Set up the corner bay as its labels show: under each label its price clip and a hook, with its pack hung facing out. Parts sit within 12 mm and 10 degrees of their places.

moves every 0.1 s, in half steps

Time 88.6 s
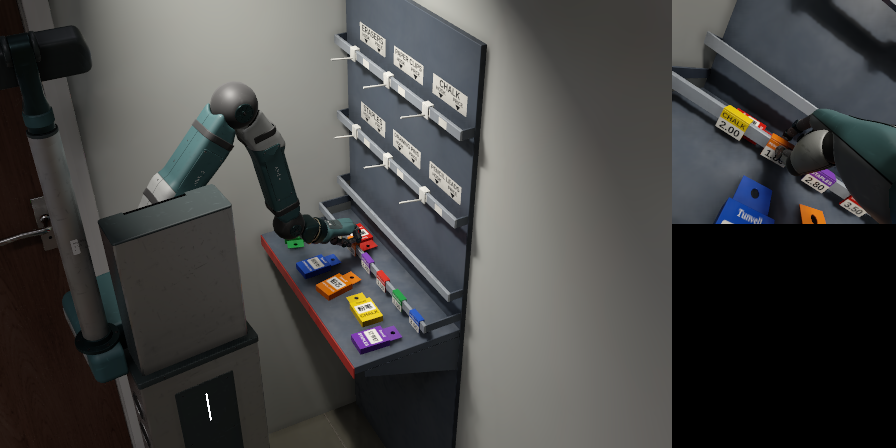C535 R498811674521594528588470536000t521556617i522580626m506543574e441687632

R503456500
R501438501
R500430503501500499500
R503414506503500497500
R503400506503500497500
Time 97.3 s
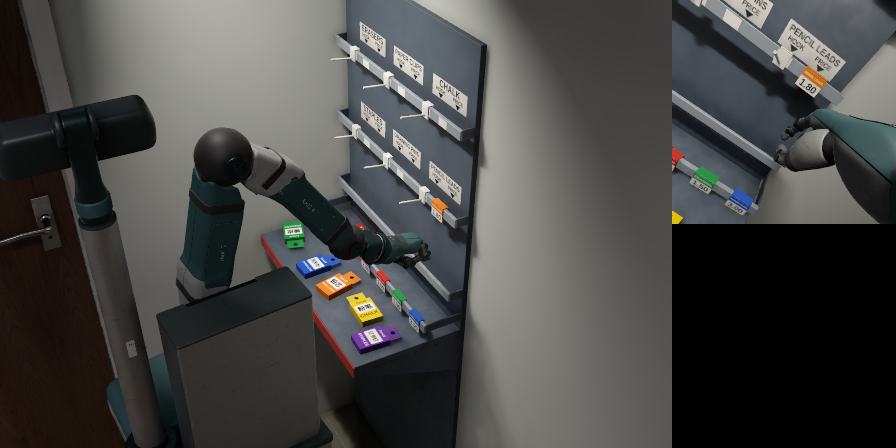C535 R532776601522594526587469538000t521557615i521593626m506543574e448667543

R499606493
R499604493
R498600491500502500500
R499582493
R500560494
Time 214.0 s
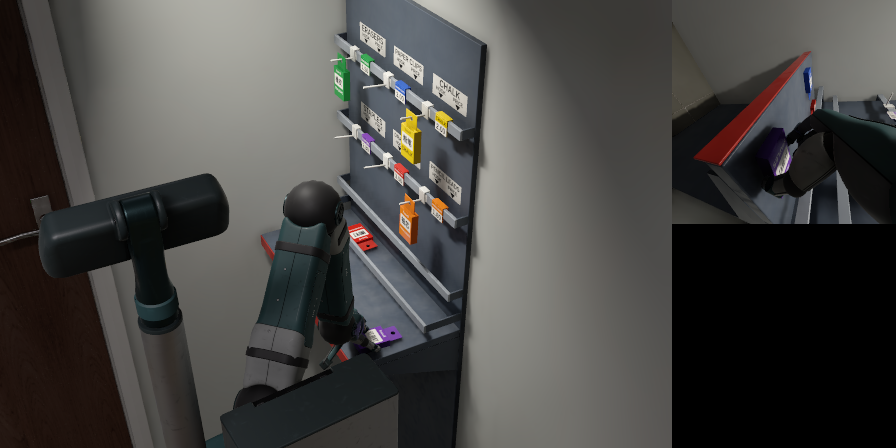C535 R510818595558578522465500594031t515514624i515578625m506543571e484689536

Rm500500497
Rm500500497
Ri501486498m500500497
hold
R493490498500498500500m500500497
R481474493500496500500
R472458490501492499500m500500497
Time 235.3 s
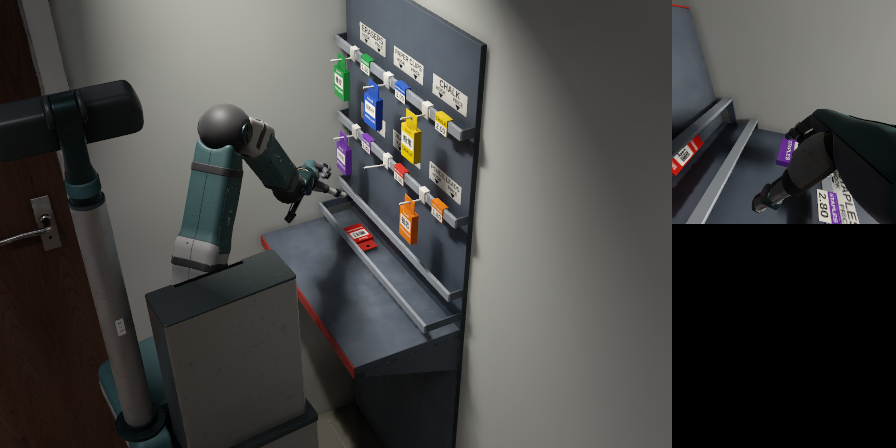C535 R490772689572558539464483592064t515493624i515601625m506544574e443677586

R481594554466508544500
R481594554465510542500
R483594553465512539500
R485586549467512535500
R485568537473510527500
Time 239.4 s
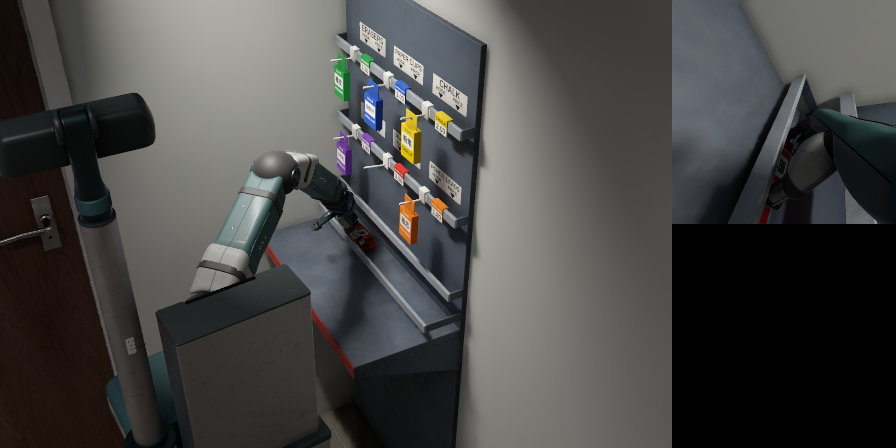C535 R505817699546589502481508598057t515497624i515596626m506544574e462713606

Rt500506500i500496500
Ri500496500
Rt501506500i500496500
Rt501503500i500499500
Rt501508501i500494501m500500499
Rt501513501i501489501m500500497
Rt502515501i501487501
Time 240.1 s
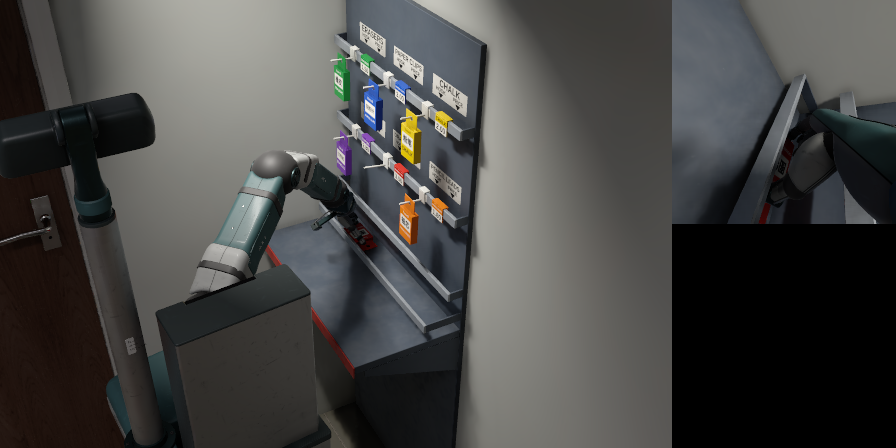C535 R505817699546589502481508598050t514503624i515592626m506544572e462713606

Ri501487500m500500497
Rm500500497
Rm500500497
Rm500500497
R500498500
R497480500m500500497
R496460498
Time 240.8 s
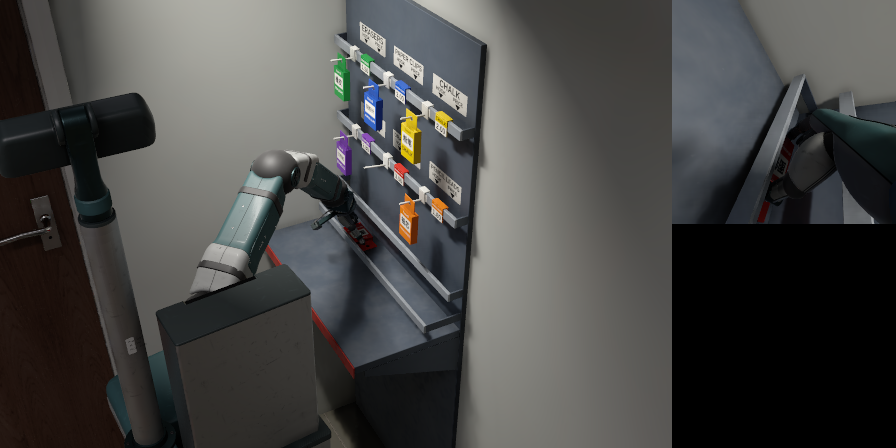C535 R505816699546589501481508598049t515503625i515591625m506544566e462712605

R492448497t500514500m500500497
R489450494500498500500
R489458497
R492468497i501487501m500501499
R495472497
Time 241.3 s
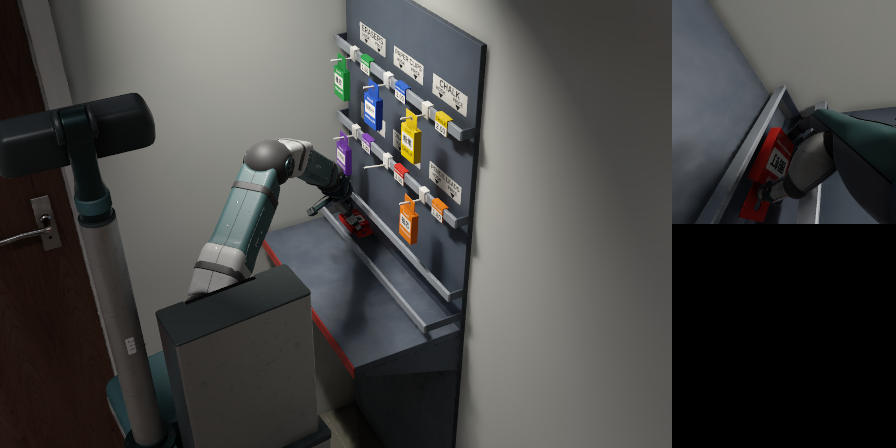C535 R502804698546589502480508598049t515504625i515592625m506544563e460704602

R493476495
R488480495500498500500
R479486492
R467490484500496500500
R459490478499494499500
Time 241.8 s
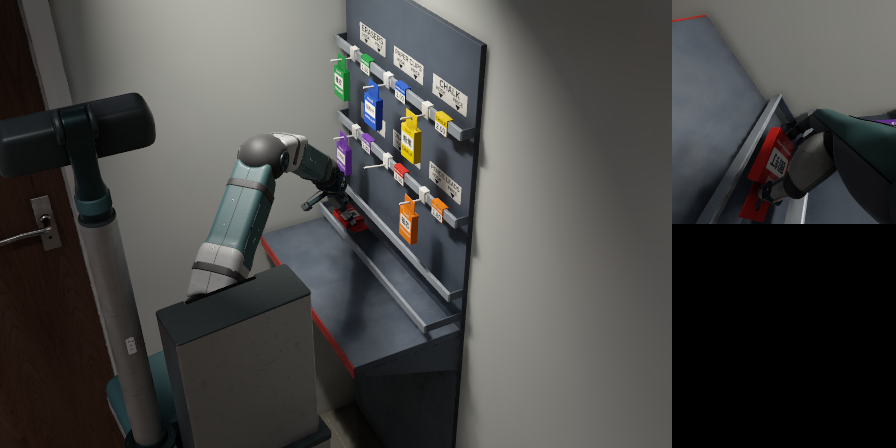C535 R498799696546589503479507597050t515504625i516592626m506545563e457699599

R459486472499488493500
R465482470498480486500
R481474464497468473500
R495468459498460462500
R502466458498456456500
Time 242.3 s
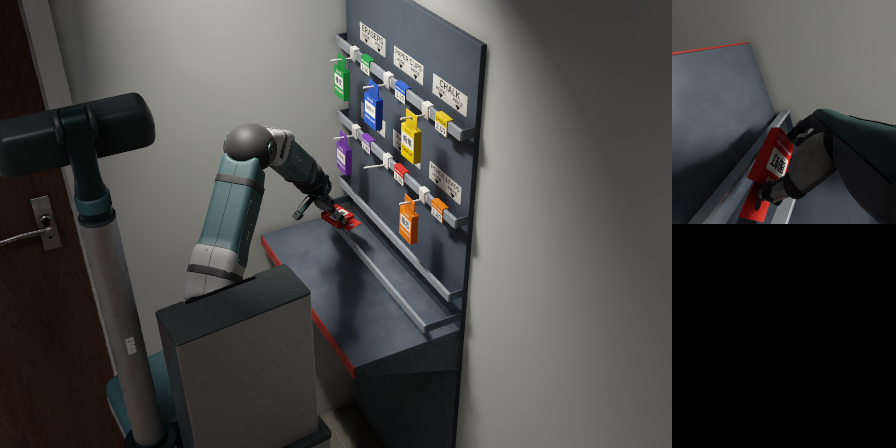C535 R492793688560579514459515590050t515504625i516592626m506545563e452689591

R504466456497456452500
R505468455496458450500
R508468455496460450500
R510468454494460449500
R510466454494462446500t499513500
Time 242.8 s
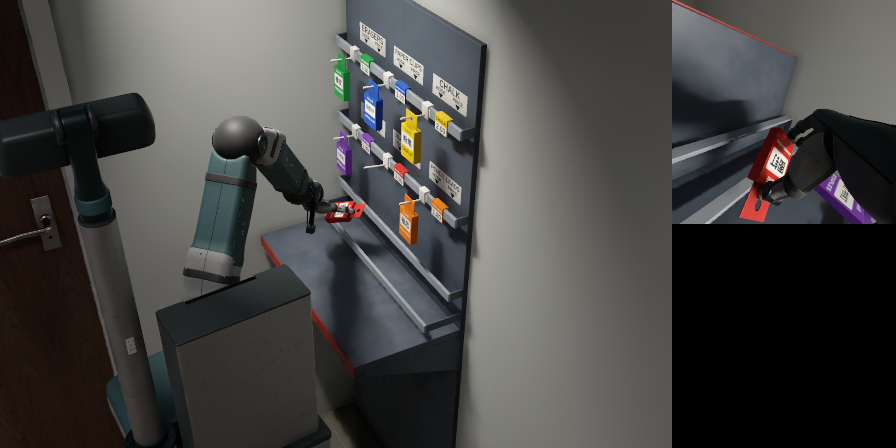C535 R493783677578548540440541569050t515504625i516592626m506545563e449680581

R510466454494464446500
R511468455493466444500
R514468455492468443500
R515466454492470443500
R520462453490472441500
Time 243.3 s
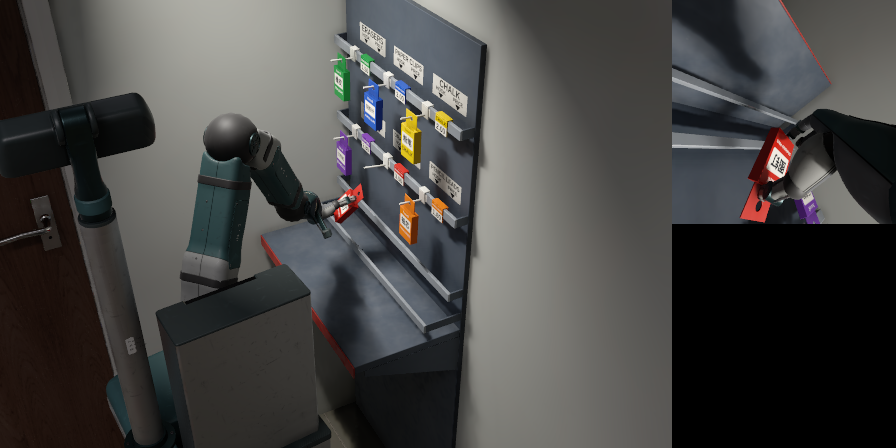C535 R496773666577511563451573548050t514504625i516592626m506545563e447675571

R524462455489476440500
R534460456489480440500
R538460458490484441500
R534464466493490453500
R527474476493494466500
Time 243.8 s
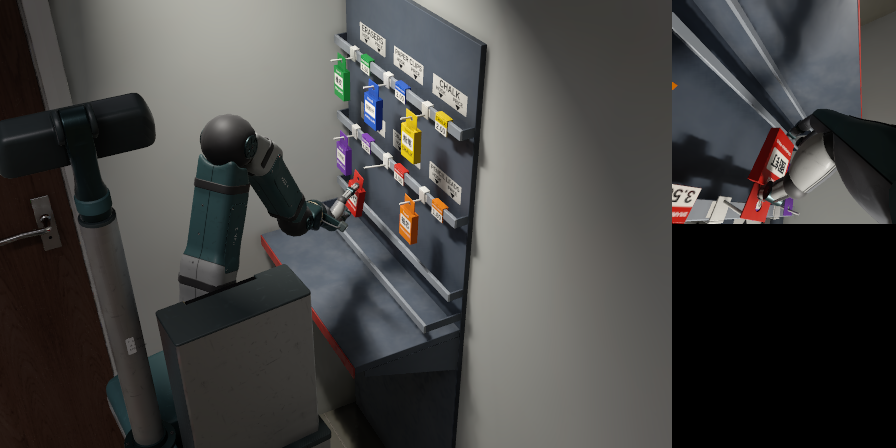C535 R502762656562481576487593534050t514504625i516592626m506545563e447671564

R519486488497498481500
R509496495
hold
hold
Rt501513500 B501500500
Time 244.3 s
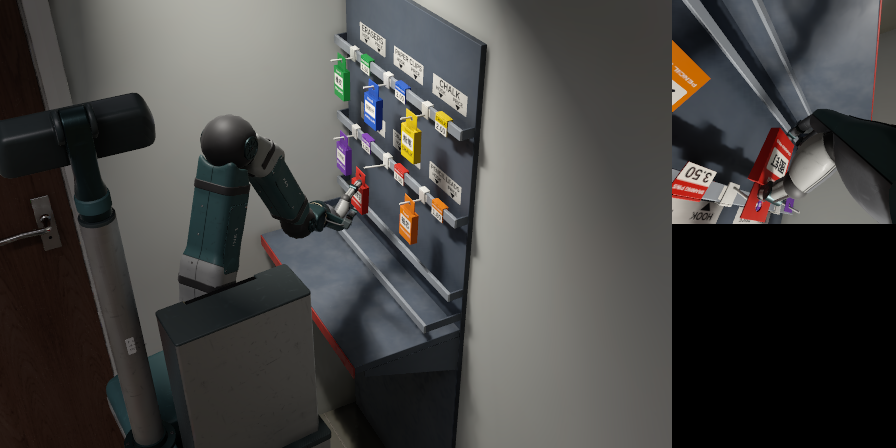C535 R504760655560477577494594533050t514504625i516592626m506545563e448671563

B506500500
B514500500
B516500500
hold
hold
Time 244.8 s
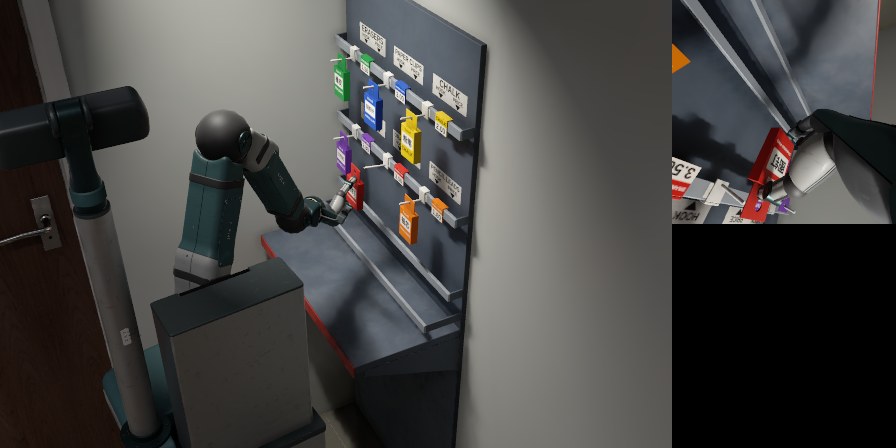C535 R501760659560477577494594533050t515504625i516592626m506545563e445671567

R503498495500500500500
hold
hold
hold
hold
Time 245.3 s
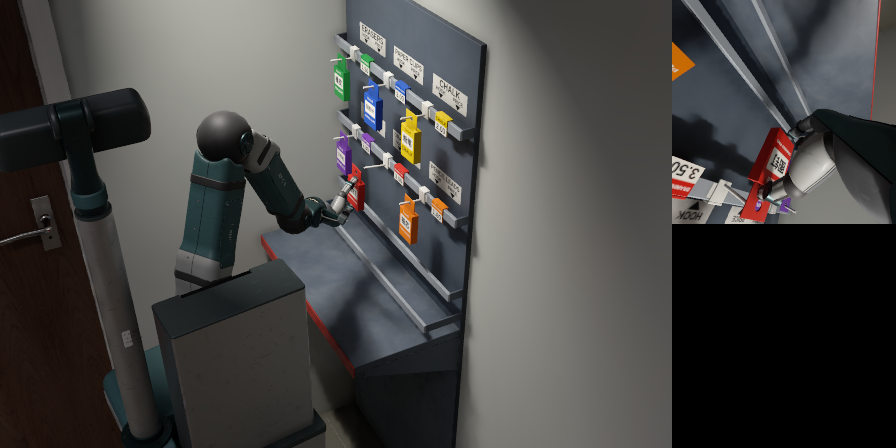C535 R502760659560477577494594533050t515504625i516592626m506545563e445671567

R508500506501500499500
R516498512506502497500
R520498514
R519500512501502499500
R518502508499502499500
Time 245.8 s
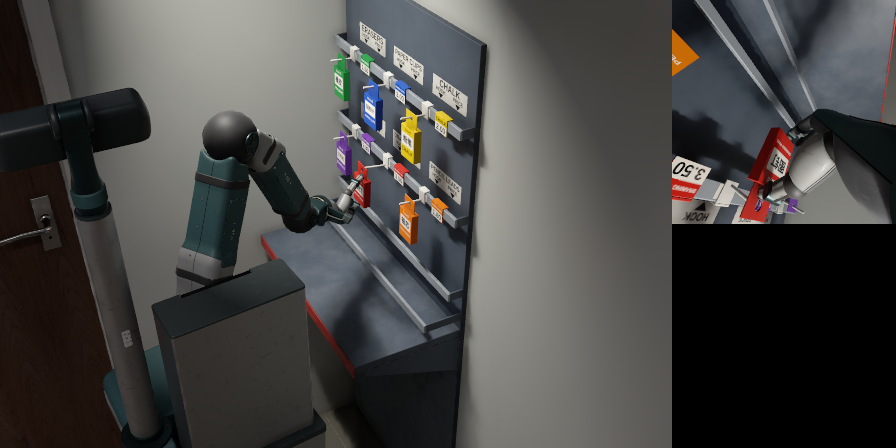C535 R506760661561474575496594535050t515504625i516592626m506545563e447673570

R521502508
R522502510500502500500
R523504511500502500500
R523502511500502500500
R521504508499502499500
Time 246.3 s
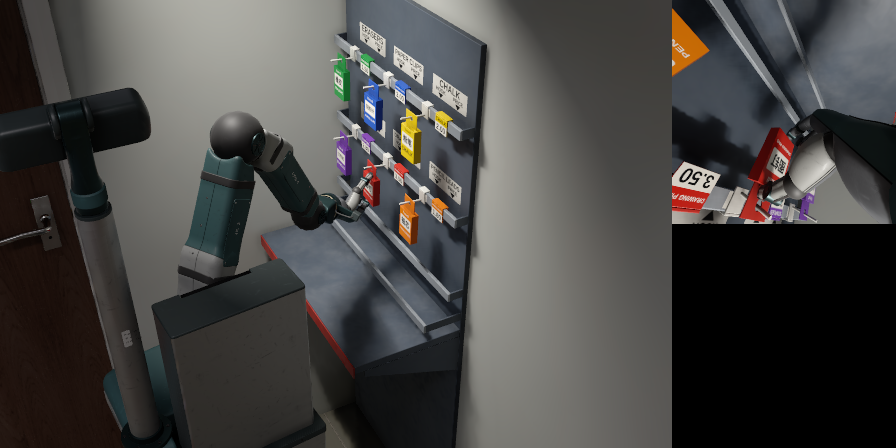C535 R512761664562474574497594535050t515504625i516592626m506545563e450674573

R512504505
hold
R501500501t502513500i500486501
hold
hold
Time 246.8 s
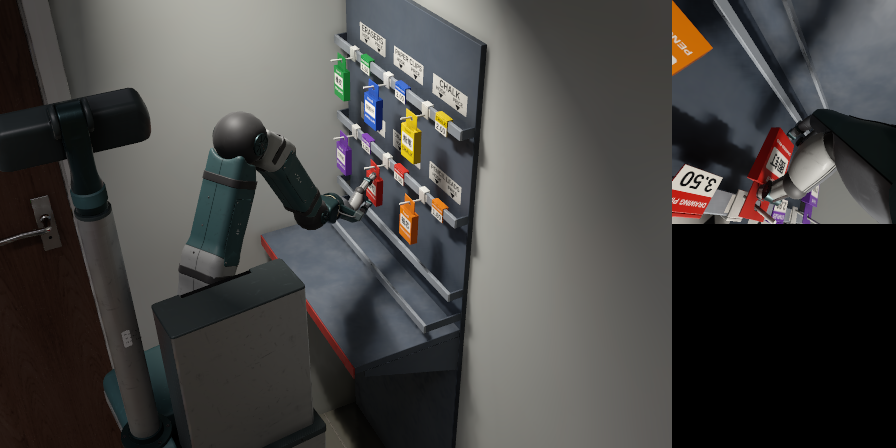C535 R513761665562474574498594534050t516504625i515592626m506545563e451675574

hold
Rt500509500i500490500
Rt500503500i500497500
Rt500499500i500501500
Rt500497500i500503500
Rt500495500i500505500
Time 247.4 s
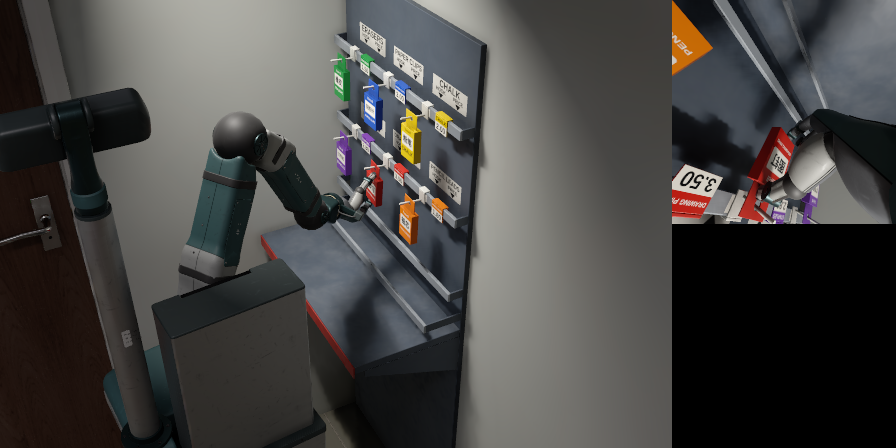C535 R513761665562474574498594534053t516502625i515594626m506545563e451675574

Rt500491500i501507500m500499505
Rm500498507
Ri500501500m500498507
Rm500500506
Rm500501504
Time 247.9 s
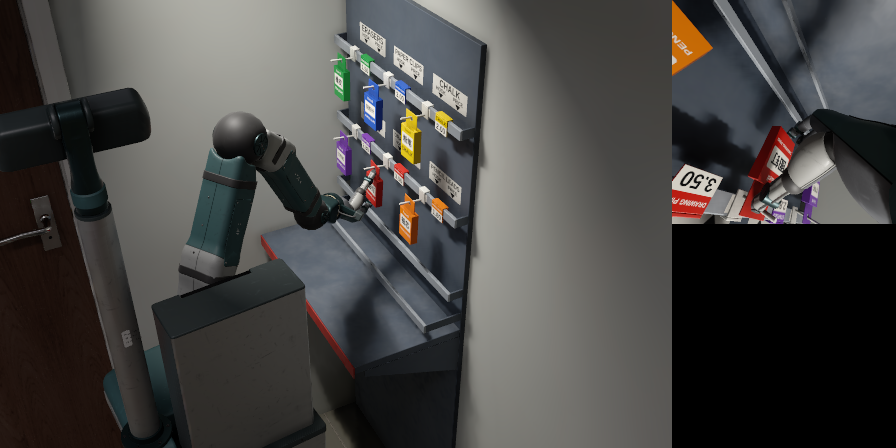C535 R513761665562474574498594534064t516493624i515600625m506543571e451675574

Rt499501500m500501503
hold
hold
R478500487500498500500
R455498476501496501500
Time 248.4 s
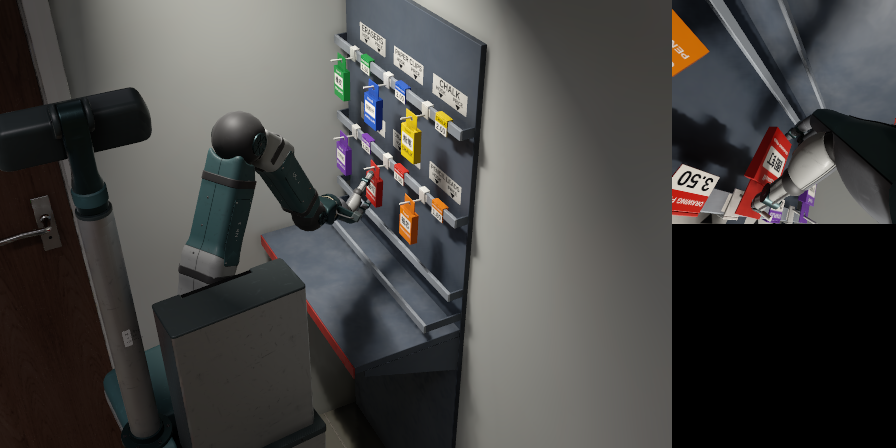C535 R510761663562475575497594534063t515494625i515600625m506544574e450675573

R448484469502498509500
R455466468506502519500
R469436469511510533500
R480412469516518548500
R489398467517524555500
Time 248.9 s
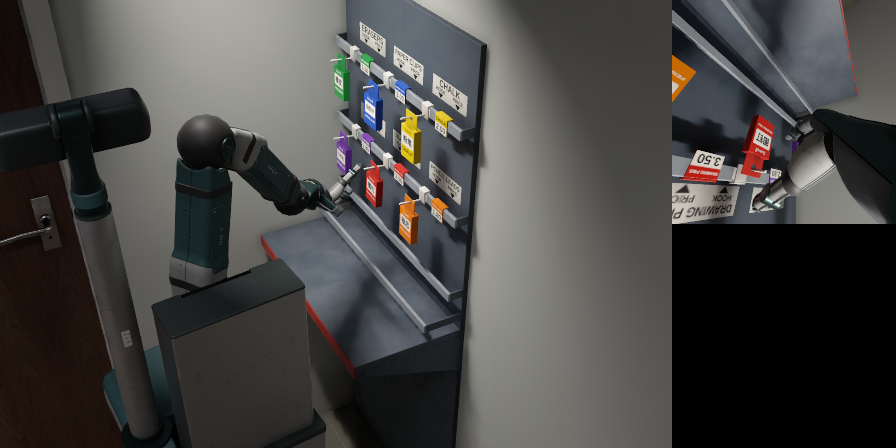C535 R502747654573487567475586544063t515494625i515600625m506544574e439667556

R492394467515528556500
R492392467515530556500
R492392467517532555500
R495394467517532552500
R496396469517534552500
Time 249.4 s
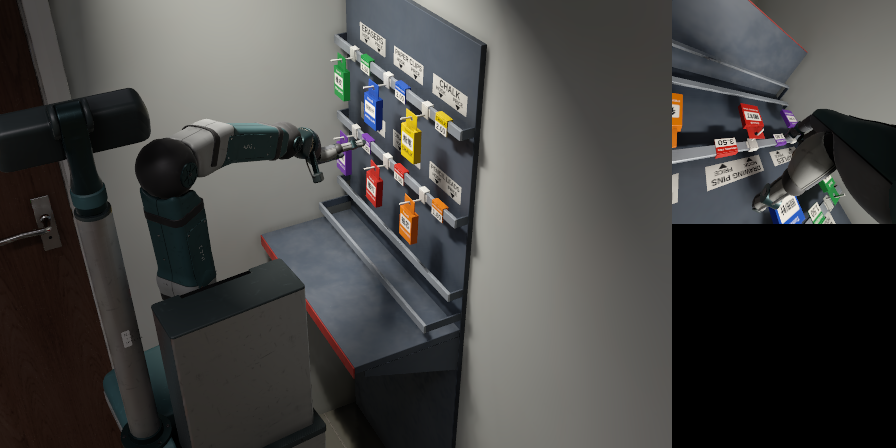C535 R500720645588518544454560566063t515494624i515600625m506544574e426665532

R497396470516536553500
R496396469514538552500
R497398470514538549500
R499400469516540548500
R499400469516542548500
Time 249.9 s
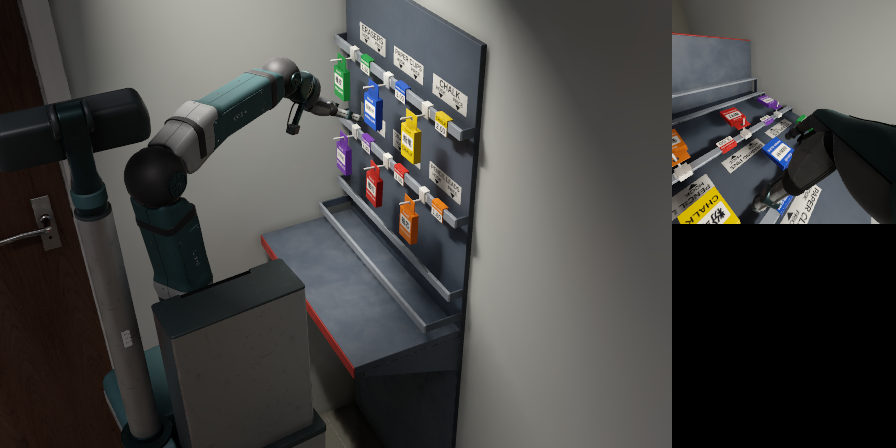C535 R499694636582554519461528588063t515494624i515600625m506544574e422666527

R499402469516542545500
R502406469515542543500
R503414470513540539500
R503436479510532529500
R504458486506520519500
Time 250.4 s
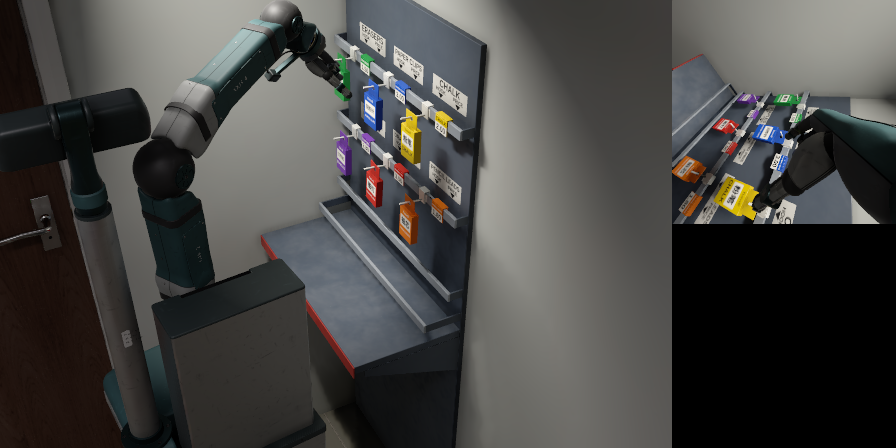C535 R497674628563577502486508599063t515494624i515600625m506544574e425665532

R503478492504512510500
R502490496
R501496499501502501500
R500498500
hold
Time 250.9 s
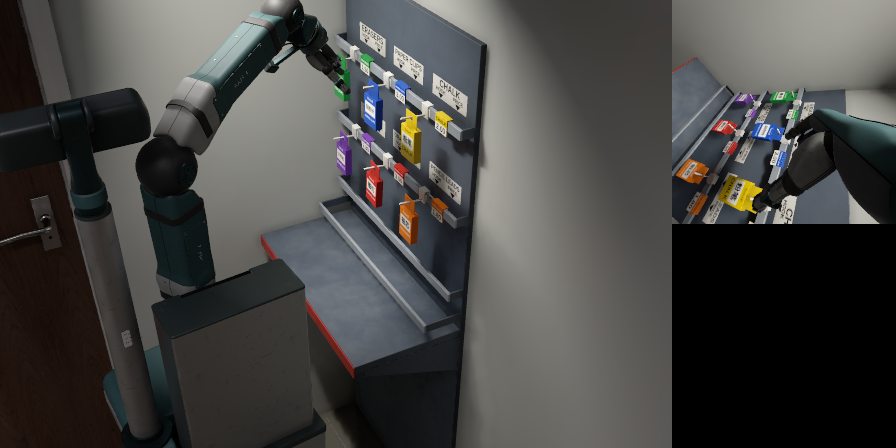C535 R498672627561580501490506599063t515494624i515600625m506544574e426665534

hold
hold
hold
hold
hold
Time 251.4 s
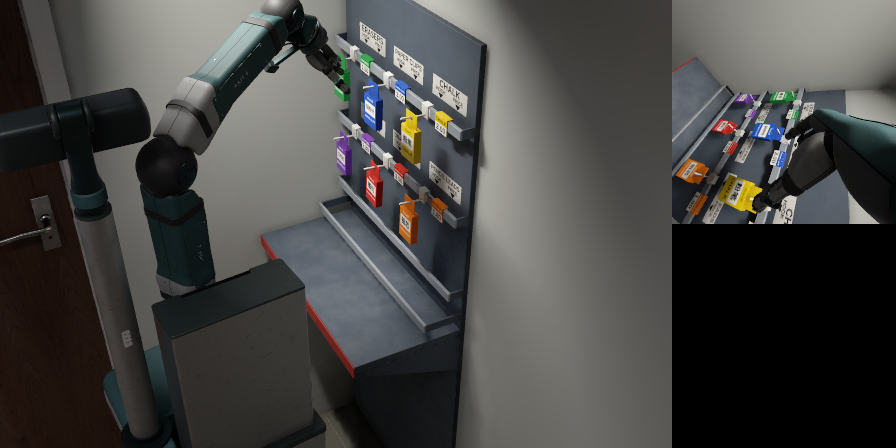C535 R497672627561580501490506599063t515494624i515600625m506544574e426665533

hold
hold
hold
hold
hold
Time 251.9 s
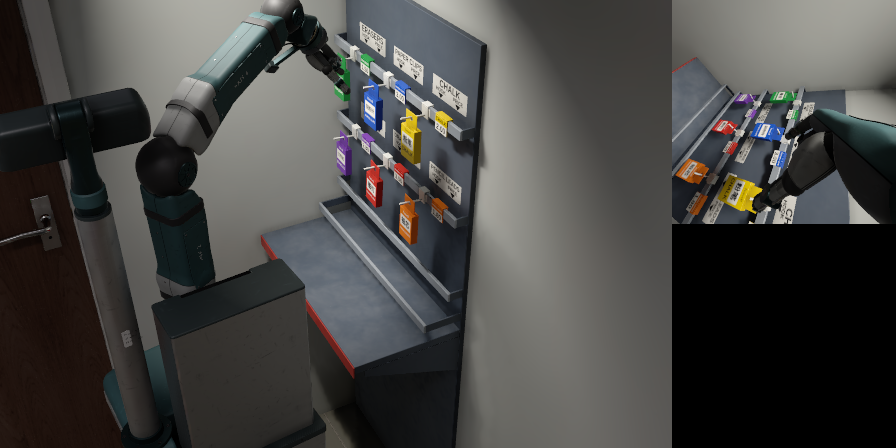C535 R497672627561580501490506599063t515494624i515600625m506544574e426665533

done
